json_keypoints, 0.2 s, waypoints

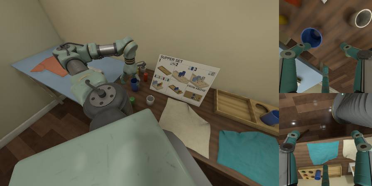R 393 -223 278, 0 0 -100, 0 100 0, 142, tips 0 -82 147, 71 41 147, -71 41 147. L 210 540 145, 0 0 -100, 42 -91 0, 89, tips 0 53 147, 46 -26 146, -45 -26 146. Base. Head 65 50. Camera 56 71 597, 27 59 -77, 91 -42 0
{"right": {"points": [393.1, -223.5, 397.6, 392.9, -304.5, 277.6, 392.8, -142.4, 277.6], "thumb": [0.0, -81.8, 146.7], "index": [70.7, 40.8, 146.7], "middle": [-70.7, 40.8, 146.7]}, "left": {"points": [210.3, 540.5, 264.7, 233.1, 491.0, 144.7, 187.3, 589.9, 144.6], "thumb": [0.0, 52.8, 146.5], "index": [45.5, -26.0, 146.5], "middle": [-45.2, -26.1, 146.4]}, "base": [0.0, 0.0, 0.000], "head": [1.139, 0.869]}

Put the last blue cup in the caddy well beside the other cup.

{"right": {"points": [393.0, -223.6, 397.6, 392.7, -304.5, 277.5, 392.6, -142.4, 277.7]}, "left": {"points": [224.0, 555.7, 259.6, 247.0, 505.9, 139.6, 201.0, 605.3, 139.5], "thumb": [0.0, 53.1, 146.5], "index": [45.4, -26.8, 146.5], "middle": [-45.5, -26.4, 146.5]}}
